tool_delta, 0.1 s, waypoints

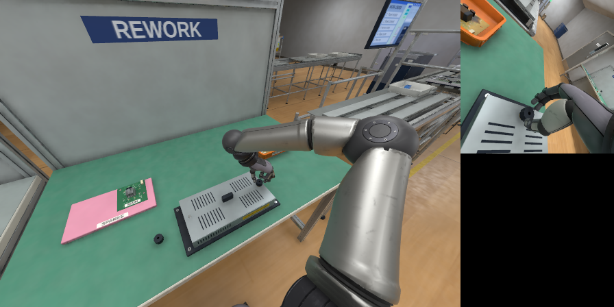R 109 426 374, 1 100 0, 100 -1 2, 24, tips 9 21 104, 19 59 105, 5 56 104, -9 36 46. Base. Camera 1306, 0 63 77, 100 0 0

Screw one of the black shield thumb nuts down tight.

R499497487501500484508t503496500i500502500m500506501r500499503 B500500500
